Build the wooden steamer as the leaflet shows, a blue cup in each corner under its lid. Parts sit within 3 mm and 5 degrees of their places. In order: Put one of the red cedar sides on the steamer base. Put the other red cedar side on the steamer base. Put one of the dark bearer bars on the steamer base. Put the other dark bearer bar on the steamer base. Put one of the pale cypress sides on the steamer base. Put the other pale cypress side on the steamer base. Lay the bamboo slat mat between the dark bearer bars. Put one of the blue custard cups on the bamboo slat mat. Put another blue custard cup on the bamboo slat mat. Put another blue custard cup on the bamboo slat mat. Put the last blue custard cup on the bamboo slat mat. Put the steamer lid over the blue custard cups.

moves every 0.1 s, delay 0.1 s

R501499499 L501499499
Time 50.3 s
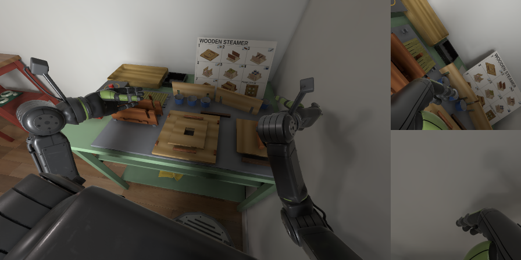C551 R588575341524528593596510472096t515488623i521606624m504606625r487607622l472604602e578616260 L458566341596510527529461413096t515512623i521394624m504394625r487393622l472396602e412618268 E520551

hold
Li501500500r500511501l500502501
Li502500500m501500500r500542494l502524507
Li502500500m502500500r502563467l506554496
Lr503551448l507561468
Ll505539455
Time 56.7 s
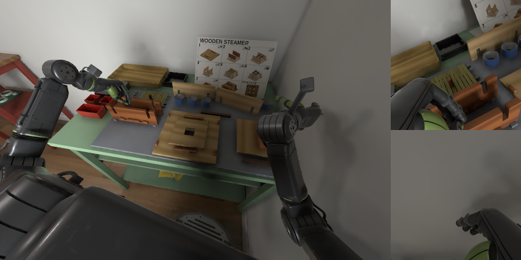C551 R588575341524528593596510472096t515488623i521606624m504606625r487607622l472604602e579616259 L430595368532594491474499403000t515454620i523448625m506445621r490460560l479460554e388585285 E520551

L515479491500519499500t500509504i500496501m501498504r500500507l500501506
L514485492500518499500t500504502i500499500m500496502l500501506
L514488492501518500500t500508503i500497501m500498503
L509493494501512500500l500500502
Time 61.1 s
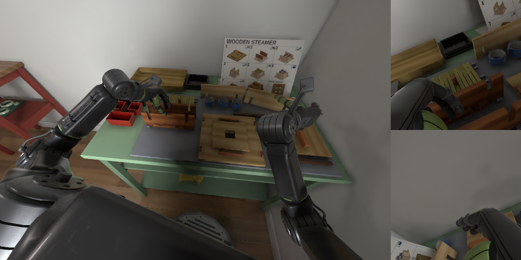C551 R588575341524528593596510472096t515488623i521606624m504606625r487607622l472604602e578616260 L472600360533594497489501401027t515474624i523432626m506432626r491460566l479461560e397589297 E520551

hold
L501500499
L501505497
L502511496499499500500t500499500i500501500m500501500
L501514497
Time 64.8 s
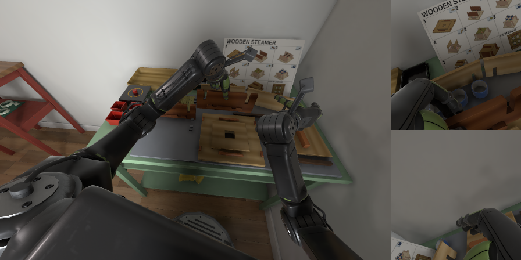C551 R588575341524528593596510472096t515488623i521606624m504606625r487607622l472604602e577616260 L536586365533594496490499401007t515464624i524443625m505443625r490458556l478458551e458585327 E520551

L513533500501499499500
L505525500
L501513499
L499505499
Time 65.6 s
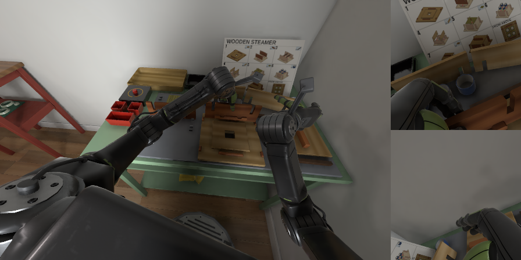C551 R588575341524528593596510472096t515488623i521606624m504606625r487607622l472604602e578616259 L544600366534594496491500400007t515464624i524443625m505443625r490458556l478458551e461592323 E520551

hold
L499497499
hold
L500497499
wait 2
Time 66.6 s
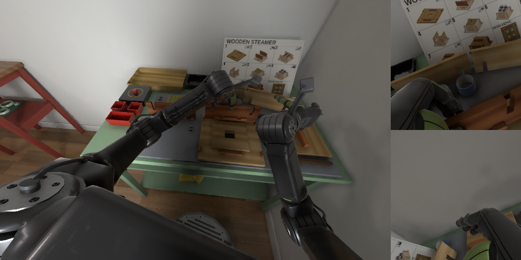C551 R588575341524528593596510472096t515488623i521606624m504606625r487607622l472604602e578616259 L544603366535594500491503400007t515464624i524443625m505443625r490458556l478458551e459594322 E520551

L500507498
L500506499
hold
hold
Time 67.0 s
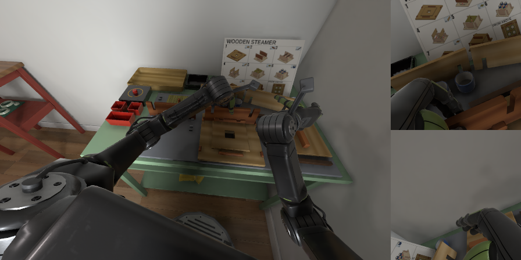C551 R588575341524528593596510472096t515488623i521606624m504606625r487607622l472604602e578616259 L544606366535594500491503400007t515464624i524443625m505443625r490458556l478458551e458596321 E520551

hold
R500498499
R502497499501500499500
R505493499503500497500
R509489500505501495500
R513485500507501493500 Lt501483494i498510496
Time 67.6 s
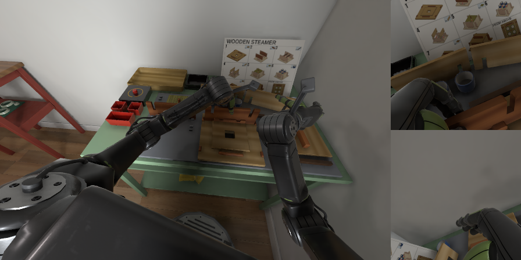C551 R589573341525525594596508472096t515488623i521606624m504606625r487607622l472604602e580615259 L544605366535594500491503400007t515464624i524443625m505443625r490458556l478458551e458596321 E520551

R516481500509501491500e512499494
R518476499510501489500e514499493
R518472498512500486500e516498491
R519467497513500484500e521496490
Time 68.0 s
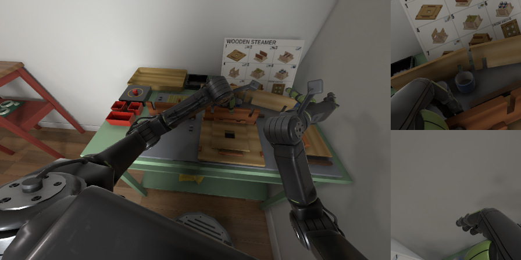C551 R595566342528511595596500472096t515488623i521606624m504606625r487607622l472604602e584615257 L544605366535594500491503400007t515465624i524443625m505443625r490458556l478458551e458596321 E520551

R517464496513499481500e523495488
R514461494513498479500e525494487
R510461493513496477500e526493484
R505459492512494474500e527491483
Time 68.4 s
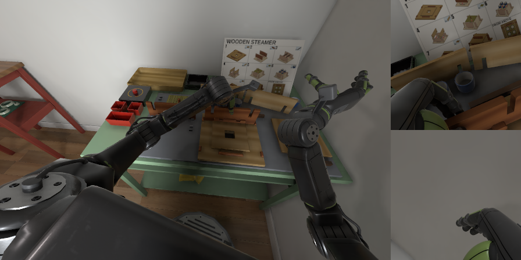C551 R603550341526486595593479471096t515488623i521606624m504606625r487607622l472604602e593613252 L544605366535594500491503400007t515465624i524443625m505443625r490458556l478458551e458596321 E520551

R499461491510493472500e528489481
R493465491507492470500e529487480
R487470492505491468500e528485479
R480476494502489468500e526484480
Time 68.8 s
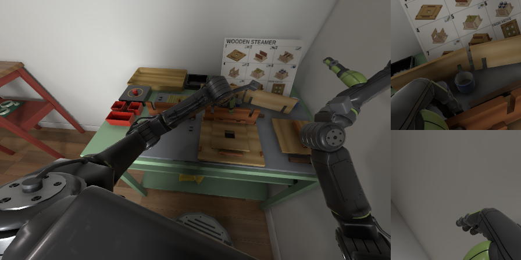C551 R602533338506466594580446475096t515488623i521606624m504606625r487607622l472604602e605608244 L544605366535594500491503400007t515465624i524443625m505443625r490458556l478458551e458596321 E520551

R472484495499488468500e523483482
R465492497496486469500e519485485
R460501498493485470500e514487489
R459510500490485471500e511488492
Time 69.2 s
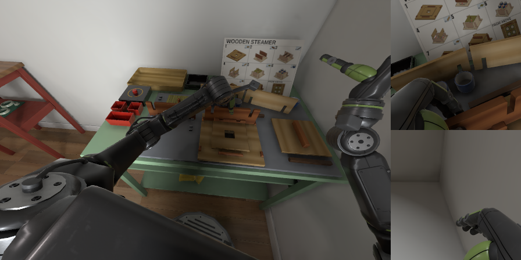C551 R590526336474471592550415488096t515488623i521606624m504606625r487607622l472604602e615601236 L544605366535594500491503400007t515465624i524443625m505443625r490458556l478458551e458596322 E520551

R461518501487486472500e509489495
R466526502484488473500e508491497
R474533502481491475500e507492497
R484537502479495477500e506491497
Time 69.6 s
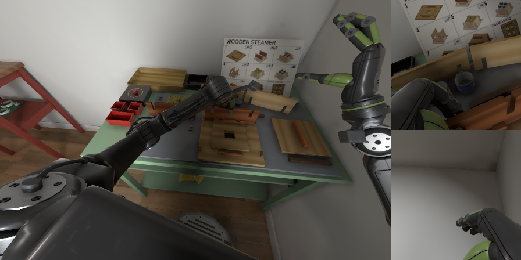C551 R574536337450505587512401512096t515488623i521606624m504606625r487607622l472604602e620596233 L544606366535594500491503400007t515465624i524443625m505443625r490458556l478458551e458596322 E520551

R494540502478499478500e506491497
R503541501477502480500e507490497
R512540500477505482500e507491497
R520537498477508483500e506491497
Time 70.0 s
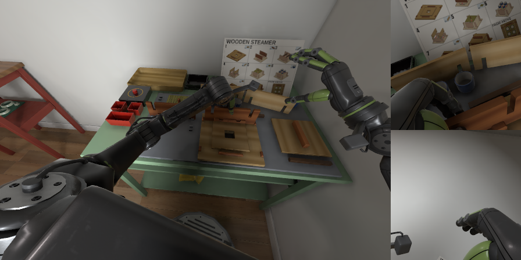C551 R572555338456547577481412543096t515488623i521606624m504606625r487607622l472604602e622593232 L544606366535594500491503400007t515465624i524443625m505443625r490458556l478458551e458596322 E520551

R526535496478511485500e505491497
R530530494480513487500e505491497
R532525492481514489500e505492497
R533521490483515490500e504493498
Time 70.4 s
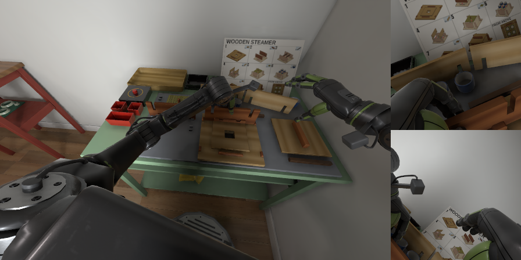C551 R583571336480577561473436572096t515488623i521606624m504606625r487607622l472604602e625589230 L544605366535594500491503400007t515465624i524443625m505443625r490458556l478458551e458596322 E520551

R532517489485516491500e504493498
R530513489488515493500e503495498
R527509489490513494500e502496499
R523507489491512495500e502496500
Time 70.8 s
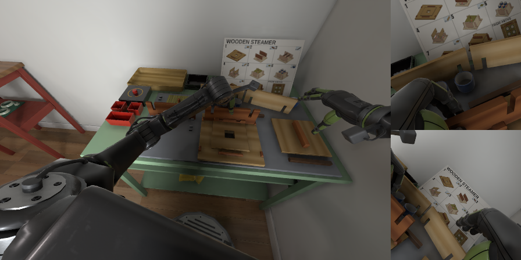C551 R599580331502590544485456589096t515488623i521606624m504606625r487607622l472604602e627586228 L544605366535594500491503400007t515465624i524443625m505443625r490458556l478458551e458596322 E520551

R519504490493511496500e502496500
R514502492495508497500e501497500
R509501494496506498500e501498500
R505500496498504498500e500499501
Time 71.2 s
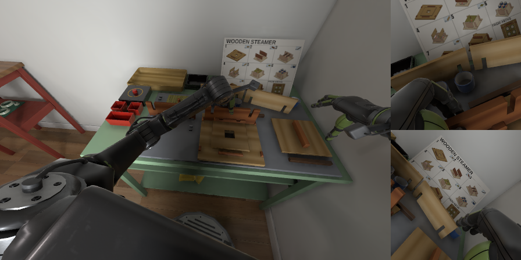C551 R608582326513593533497467594096t515488623i521606624m504606625r487607622l472604602e627585228 L544605366535594500491503400007t515465624i524443625m505443625r490458556l478458551e458595322 E520551

hold
R499499499
R499499499
hold
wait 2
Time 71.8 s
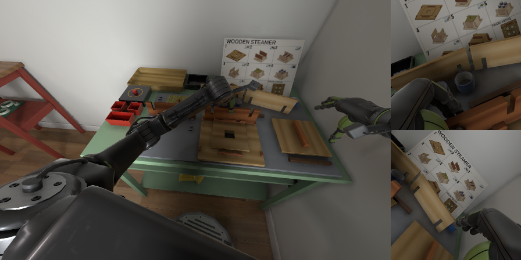C551 R610583325515594531500469595096t515488623i521606624m504606625r487607622l472604602e627584227 L544605366535594500491503400007t515465624i524443625m505443625r490458556l478458551e458596322 E520551

R498498499
R497497499
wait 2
R499499499
hold
Lt501489497i499506498m500506498
Lt500498500i500501500m500501500
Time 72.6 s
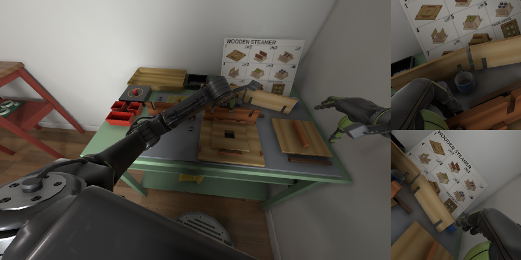C551 R610583325515594531500469595096t515488623i521606624m504606625r487607622l472604602e627584227 L544605366535594500491503400007t515465624i524443625m505443625r490458556l478458551e458596322 E520551

Lt500502500i500498500m500498500
Lt500503500i500496500m500496500
Lt500507499i500491499m500491499r500501501l500501501
Lt500508500i500491500m500491500r500503503
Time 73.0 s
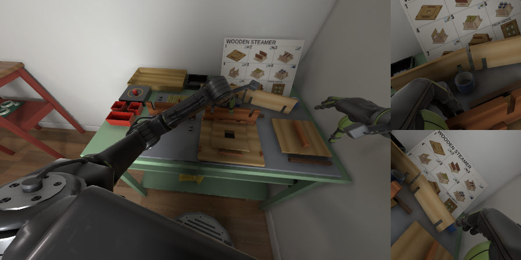C551 R610583325515594531500469595096t515488623i521606624m504606625r487607622l472604602e627584227 L544605366535594500491503400012t514467624i524441625m506441626r490458556l478458551e458596322 E520551

Lt501505500r500502506l501502505
Lm501498500l501501504
L499496499l501502504
L499486499r500500502l501502503
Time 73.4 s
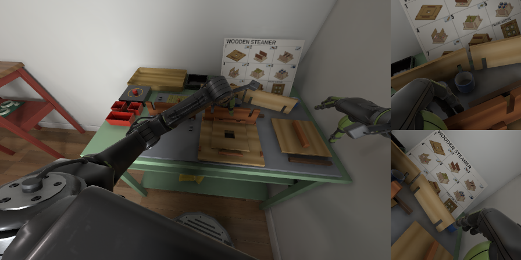C551 R610583325515594531500469595096t515488623i521606624m504606625r487607622l472604602e627584227 L544605366535594500491503400027t515474624i524432625m506432625r490460561l479460555e458596322 E520551

L496476500502500501500r500500502l500501503
L488469500505499504500r500500502l500500502e498483510
L477469501508498506500t500501500m500499500r500500502e490482511
L466479503512498508500r500500502l500499501
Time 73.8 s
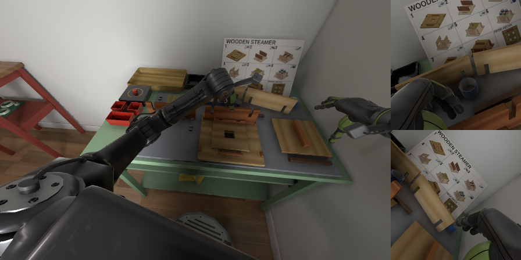C551 R610583325515594531500469595096t515488623i521606624m504606625r487607622l472604602e627584227 L542597366533594503491506401027t515474624i524432625m507432625r490460564l479462558e458591324 E520551

L456491505515498509500
L449498506516497507500
L445502506514498505500
L445505506509499504500e447501488
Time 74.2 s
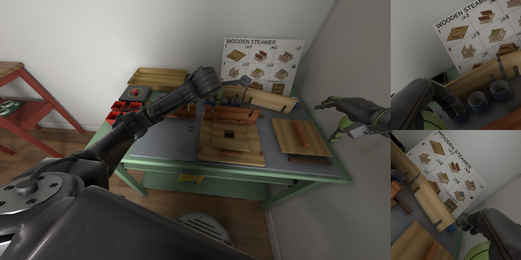C551 R610583325515594531500469595096t515488623i521606624m504606625r487607622l472604602e627584228 L524591369522595524493526404028t515475624i524432625m507432625r490460566l478461559e445589325 E520551

L446506508504499506500e450495488
L447507509498498509500e458490490
L450508509493498512500e468486493
L458506508490498514500
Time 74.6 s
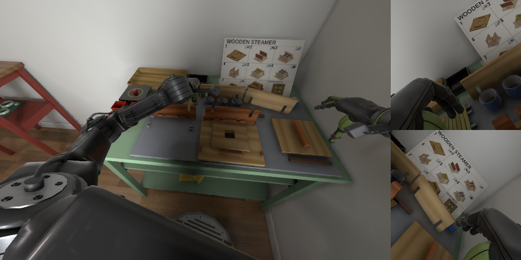C551 R610582325515594531500469595096t515488623i521606624m504606625r487607622l472604602e628584228 L501594373512594531492532406028t515475624i524432625m507432625r490460566l478461559e424588320 E520551

L464505507489498515500
L470505506490498516500
L474505505490498516500
L478504504491498515500
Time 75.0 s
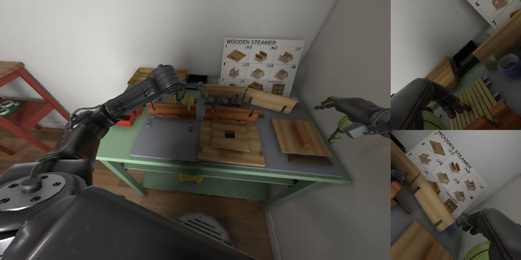C551 R610583325515594531500469595096t515488623i521606624m504606625r487607622l472604602e628584227 L484598375490598517490516402028t515475624i524432625m507432625r490460566l478461559e419582320 E520551

L483503503493499513500
L488502502495499510500
L492502501497499506500
hold
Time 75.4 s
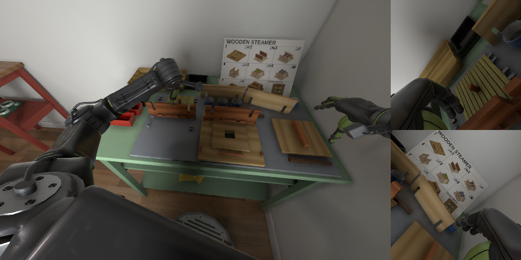C551 R610583325515594531500469595096t515488623i521606624m504606625r487607622l472604602e628584227 L476600377472596505490502401028t515475624i524432625m507432625r490460566l478461559e420579322 E520551

hold
L500498499500500500500
hold
L499501499t500499500m500501500
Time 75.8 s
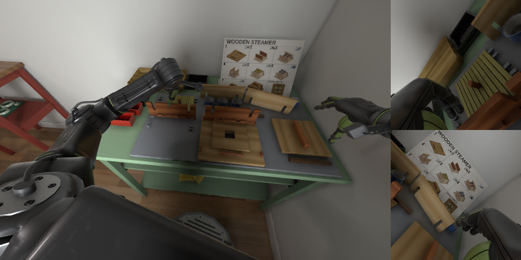C551 R610583325515594531500469595096t515488623i521606624m504606625r487607622l472604602e628584227 L475600377469595504491501400028t515475624i524432625m507432625r490460566l478461559e421579323 E520551

L497507500
L496512500500500501500t500498500i500501500
L497513500t500493499i500503499m500503499r500500499l500500499
L499513499t500498500i500501500m500501500r500499500l500500501
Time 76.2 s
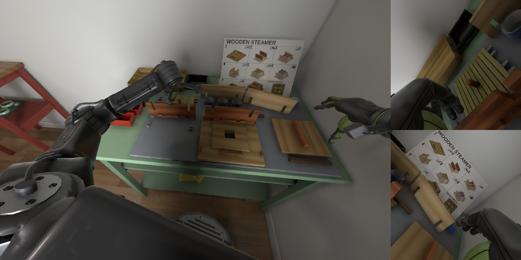C551 R610583325515594531500469595096t515488623i521606624m504606625r487607622l472604602e628584227 L474603377469595504491501400027t515474624i524432625m507432625r490460566l478461559e420580322 E520551

L500512499t500493498i500503499m500504499r500500499l501500499
L500509499t500502501i500500501m500500501r500500501l501500501
L500505499t500503501
Ll500500501
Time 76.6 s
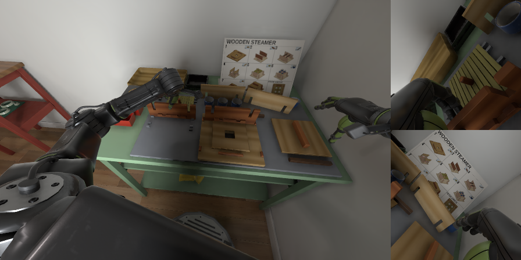C551 R610583325515594531500469595096t515488623i521606624m504606625r487607622l472604602e628584227 L474608377468595504490501400019t515469623i524435625m507435625r490460565l479461559e419582321 E520551

Lm500499500
Lt500494500i500506500m500506500
Lm500506500
Lt500494500i500507500m500506500
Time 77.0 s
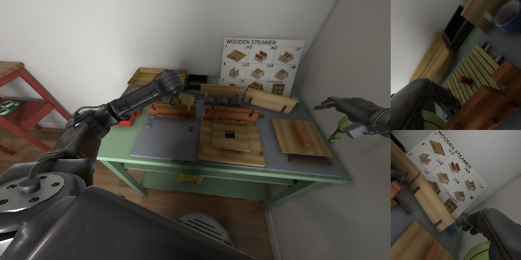C551 R610583325515594531500469595096t515488623i521606624m504606625r487607622l472604602e628584227 L474609377468595504490501400018t515470625i524437626m507437626r490460566l479461560e419583320 E520551

Lt500495500i500505500m500505500
Lt500495499i500503499m500503499r500500499
Lt501486495i499507497m499507497r500500497l500500498
L499495499t502478490i498511495m499510494
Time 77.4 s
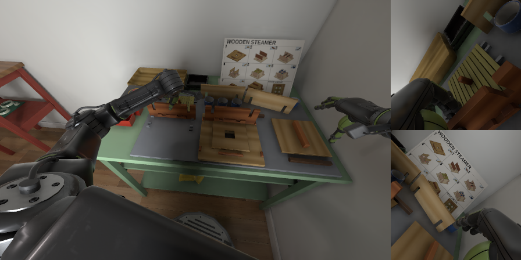C551 R610583325515594531500469595096t515488623i521606624m504606625r487607622l472604602e628584227 L474609377468595504490501400009t515466625i524442626m507441626r490460566l479461560e419582320 E520551

L499487499t502480492i498510496r500500497l501500497
L501477497501502500500t502478491i497512496m499511495r500500497
L506469494500508500500t503476490i497513495m499512494r500500497l501499497
L509466491500513500500t503475490r500500497
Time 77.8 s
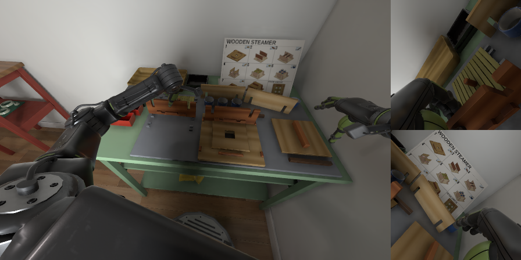C551 R610583325515594531500469595096t515488623i521606624m504606625r487607622l472604602e628584227 L475603376469595505488501401007t515464624i523442625m506442625r490460562l479461556e420581321 E520551

L511471488500516500500r500500497l500500498e495487503
L512478487500518500500t503476490m500511495l500500498
L513482488500519500500t503477491i498512495r500499497l500500498
L513484488500519499500t502478491m500510495l500499498
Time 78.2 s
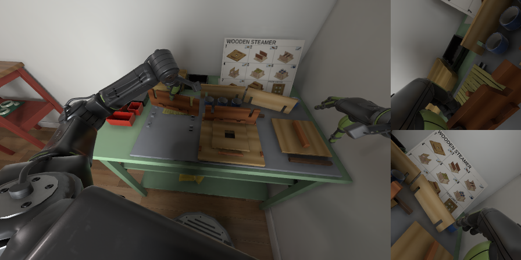C551 R610583325515594531500469595096t515488623i521606624m504606625r487607622l472604602e628584227 L480591372470595513464501407007t515464624i523443625m506442625r490460559l479460554e418576323 E520551

L512486487500518499500t502480492i498511496m499510495
L512487487499518500500r499499499l500499499
L513488487499519500500t502481493i499510497m499509496l500499499
L513490488500519500500i499510496r499499499
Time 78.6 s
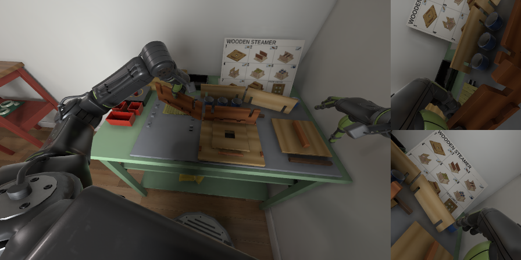C551 R610583325515594531500469595096t515488623i521606624m504606625r487607622l472604602e628584227 L486586367475595520440501420007t515464624i523442625m506442625r490459557l479459552e417574322 E520551

L512491488500518500500t502482493r500499499
L512491487500518499500r500498499
L512491487500519499500t502483494i498509497
L512492488500519500500t502482494
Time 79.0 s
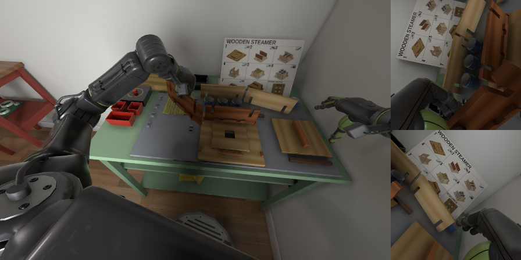C551 R610583325515594531500469595096t515488623i521606624m504606625r487607622l472604602e628584227 L491582362482595526420501440007t515464624i524443625m507442625r490457556l478458551e416573322 E520551

L512492488500518500500t502481493
L512493488500518500500
L512494488500519500500t502483493
L512494488499519500500
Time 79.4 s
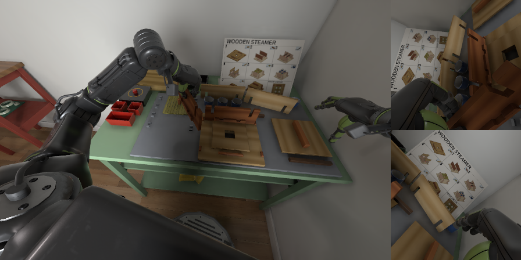C551 R610583325515594531500469595096t515488623i521606624m504606625r487607622l472604602e628584227 L497580358489595531407501464007t515464624i524442626m507442625r490457556l478458551e417572323 E520551

L512495488499518500500
L512495488500518499500
L512495488500519499500t502480493i498510496
L512496488500519500500t502479492m499510495
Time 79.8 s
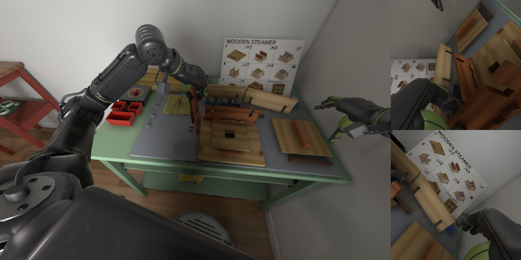C551 R610583325515594531500469595096t515488623i521606624m504606625r487607622l472604602e628584227 L503578353498595532400501491007t515464624i524443625m507442625r490457556l478458551e419572324 E520551

L512497488500518500500i498511495
L512497488500518500500t502480492i498510496
L512497488500519500500
L512497488500519500500
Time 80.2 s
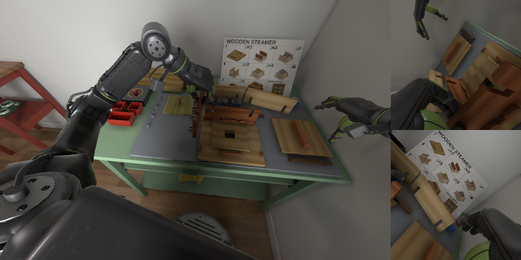C551 R610583325515594531500469595096t515488623i521606624m504606625r487607622l472604602e628584227 L509577348507595531402501519007t515464624i524443625m506442625r490457556l478458551e423573325 E520551

L512498488499518500500
L512498488499518500500
L512499488500519500500
L511499489500518500500
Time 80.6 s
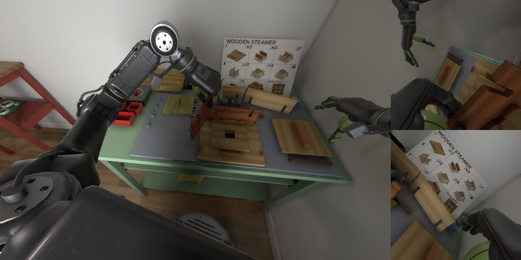C551 R610583325515594531500469595096t515488623i521606624m504606625r487607622l472604602e628584227 L514577343515595528411501545007t515464624i524443625m506442625r490457556l478458551e429574328 E520551

L512500489500518500500
L512500488500519500500
L512501488500519499500t503479492i497511496
L511501489500518500500
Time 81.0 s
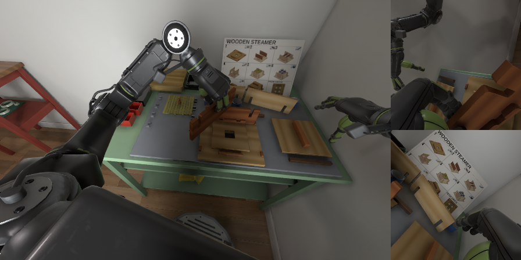C551 R610583325515594531500469595096t515488623i521606624m504606625r487607622l472604602e628584227 L520577338522595523426501568007t515464624i524443625m506442625r490457556l478458551e436574330 E520551

L512502489500518500500
L512503489500519500500
L512504489500519500500
L512505489500518500500
